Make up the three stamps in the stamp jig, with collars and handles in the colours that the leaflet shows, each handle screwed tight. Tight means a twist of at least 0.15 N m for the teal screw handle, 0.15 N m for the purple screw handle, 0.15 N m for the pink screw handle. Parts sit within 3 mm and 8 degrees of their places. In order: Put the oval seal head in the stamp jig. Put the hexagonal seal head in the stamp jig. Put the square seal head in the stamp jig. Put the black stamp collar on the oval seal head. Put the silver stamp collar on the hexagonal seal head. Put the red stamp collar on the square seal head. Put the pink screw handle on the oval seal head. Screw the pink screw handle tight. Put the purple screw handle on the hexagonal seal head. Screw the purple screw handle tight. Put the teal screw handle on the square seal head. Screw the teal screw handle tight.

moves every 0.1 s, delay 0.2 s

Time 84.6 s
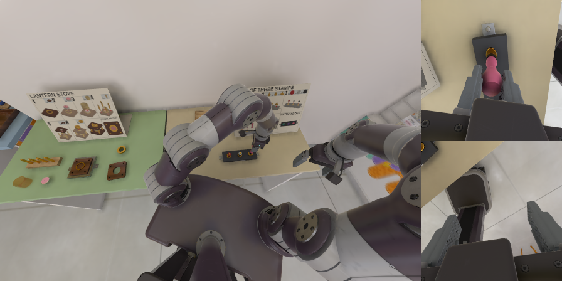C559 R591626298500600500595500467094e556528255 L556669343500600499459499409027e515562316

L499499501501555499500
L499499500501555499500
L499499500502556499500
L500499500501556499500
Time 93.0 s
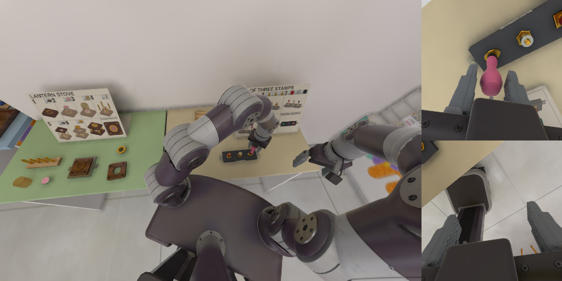C559 R591626298500600500595500467094e556528255 L556669343500600500410500544037e516562316

L499499500499442500500
L498499499499442500500
L498499499500442500500
L499499499500442500500
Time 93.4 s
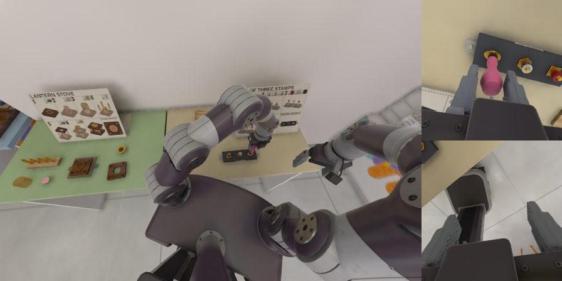C559 R591626298500600500595500467094e556528255 L556669343500600500408500460037e515562316

L499499499499442500500
L499500500499442500500
L499500500499442500500
L499499499499442500500
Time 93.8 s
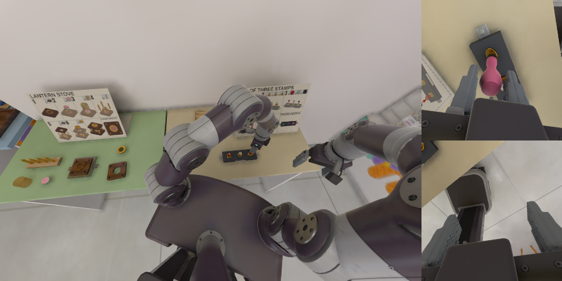C559 R591626298500600500595500467094e556528255 L556669343500600500463500407037e516562316

L499499499500442500500
L499499499500442499500
L498499499499442499500
L498499500499442500500
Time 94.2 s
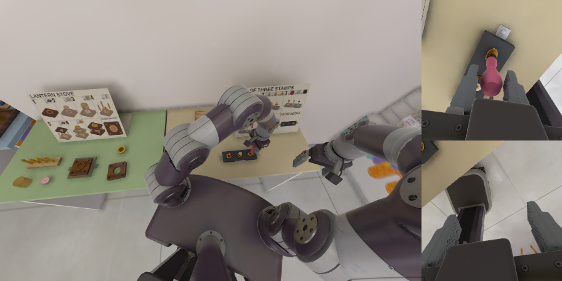C559 R591626298500600500595500467094e556528255 L556670343500600500549500413037e516562316

L499499500499442500500
L499499499499442499500
L499499499500442500500
L499499499500442500500
